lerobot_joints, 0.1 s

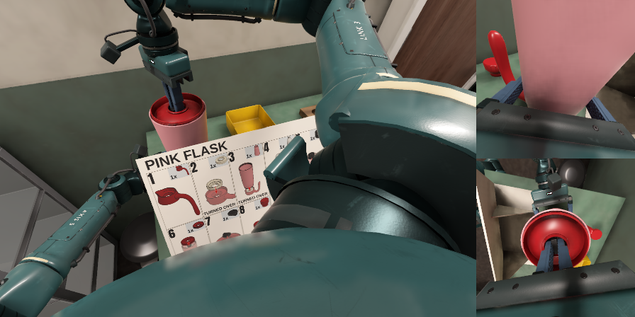R joints 115 59 -104 105 -76 94 -37, 438 -286 277, 0 0 -100, 99 -14 0, 11. L joints 57 -14 -86 37 -29 45 -104, 437 -286 83, -18 -96 -22, -98 19 0, 107. Torso joints 417. Base. Head -51 48. Camera 78 -61 543, 42 -52 -75, -78 -62 0
{"right_j1.pos": 114.7, "right_j2.pos": 58.6, "right_j3.pos": -104.3, "right_j4.pos": 104.9, "right_j5.pos": -75.9, "right_j6.pos": 93.8, "right_j7.pos": -36.7, "right_grip.pos": 10, "left_j1.pos": 56.8, "left_j2.pos": -14.2, "left_j3.pos": -86.3, "left_j4.pos": 36.8, "left_j5.pos": -29.0, "left_j6.pos": 44.6, "left_j7.pos": -103.6, "left_grip.pos": 97, "t1.pos": 416.8, "forward.pos": 0.0, "left.pos": 0.0, "turn_left.pos": 0.0, "pan.pos": -51.4, "tilt.pos": 48.3}

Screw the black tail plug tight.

{"right_j1.pos": 114.7, "right_j2.pos": 58.6, "right_j3.pos": -104.4, "right_j4.pos": 104.9, "right_j5.pos": -75.9, "right_j6.pos": 93.7, "right_j7.pos": -31.7, "right_grip.pos": 0, "left_j1.pos": 56.7, "left_j2.pos": -14.1, "left_j3.pos": -86.2, "left_j4.pos": 36.9, "left_j5.pos": -29.0, "left_j6.pos": 44.6, "left_j7.pos": -103.8, "left_grip.pos": 88, "t1.pos": 416.8, "forward.pos": 0.0, "left.pos": -0.1, "turn_left.pos": 0.0, "pan.pos": -51.3, "tilt.pos": 48.3}
